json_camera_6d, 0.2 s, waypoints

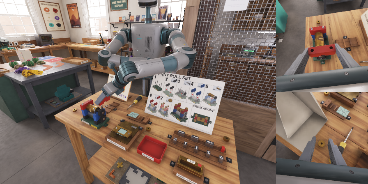R 72 10 973, -3 98 -20, -100 -2 6, 39. L -194 37 700, -60 48 64, 50 -41 77, 80. Base. Camera 538, -1 -89 -46
{"right": {"position": [0.072, 0.010, 0.973], "rotation": [-0.054, -0.199, -0.978, -0.998, -0.016, 0.058], "gripper": 0.039}, "left": {"position": [-0.194, 0.037, 0.700], "rotation": [-0.630, -0.777, -0.001, 0.498, -0.405, 0.767], "gripper": 0.080}, "base": [0.000, 0.000, 0.000]}

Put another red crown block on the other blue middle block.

{"right": {"position": [0.072, 0.010, 0.973], "rotation": [-0.059, -0.203, -0.977, -0.998, -0.022, 0.065], "gripper": 0.039}, "left": {"position": [-0.244, 0.046, 0.714], "rotation": [-0.627, -0.779, 0.003, 0.506, -0.405, 0.762], "gripper": 0.069}, "base": [0.000, 0.000, -0.001]}
